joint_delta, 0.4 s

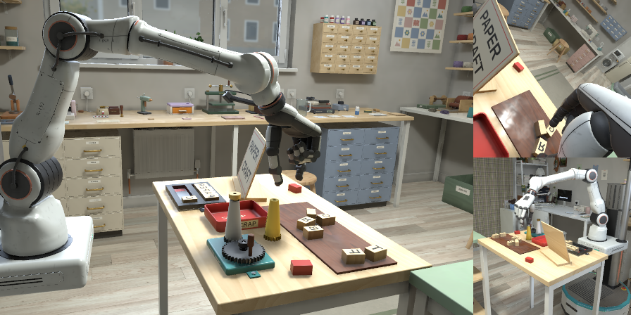R joints 19 15 90 14 57 -76, 688 -118 143, 4 -9 -100, 90 43 0, 34, tips 21 28 177, 21 105 178, 9 62 105, -14 57 94, -31 56 85. Torso joints 346. Camera 283 -1052 435, 26 93 -24, 96 -26 3

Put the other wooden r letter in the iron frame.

R539647386550557399501t500500500i500500500m500500500r500500500l501500500
